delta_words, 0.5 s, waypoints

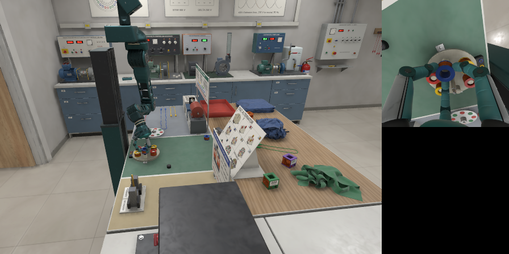R -285 679 1136, 0 100 0, -70 0 71, 33, tips 0 -25 152, 21 12 152, -22 13 152. Base. Camera 752, 0 42 91, 100 1 0

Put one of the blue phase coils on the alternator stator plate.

R down 6 tipaway 0 close 14t500520491i475482485m524486486 B500500500
